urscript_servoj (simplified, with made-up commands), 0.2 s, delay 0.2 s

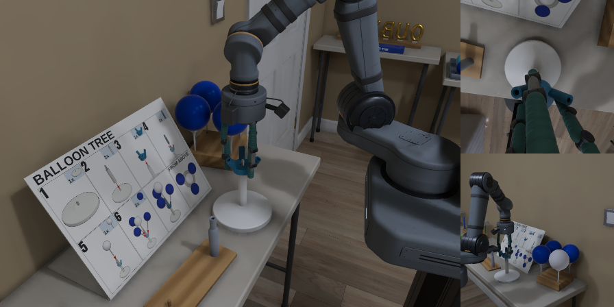R joints 35 -54 9 123 -15 55 -41, 450 2 934, 0 0 -100, 71 -70 0, 61. Torso joints 706. Base. Camera 247 729 1440, 26 -81 -53, -95 -30 -1
servoj([0.6053, -0.9425, 0.1600, 2.1513, -0.2573, 0.9671, -0.7091])
rq_move(134)
set_torso([0.706])
set_base([0.000, 0.000, 0.0000])

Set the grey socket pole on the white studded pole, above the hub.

servoj([0.6048, -0.9419, 0.1518, 2.1465, -0.2613, 0.9819, -0.7139])
rq_move(123)
